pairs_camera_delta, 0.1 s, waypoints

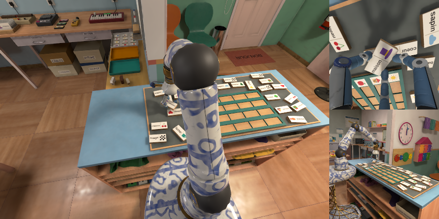R 30 -45 784, 0 62 78, 56 -65 51, 46, tips 0 -37 147, 23 16 145, -24 16 145. Base. Camera 663, 0 -62 -79

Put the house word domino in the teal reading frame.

position x=+16 y=+3 z=-2 rotation rx=-0.1 ry=+6.8 rz=+8.6 grip=-15 thumb thumb_x=+0 thumb_y=+15 thumb_z=-4 index index_x=+1 index_y=-10 index_z=-2 middle middle_x=-1 middle_y=-10 middle_z=-1 | base forward=+0 left=+0 turn_left=+0.0
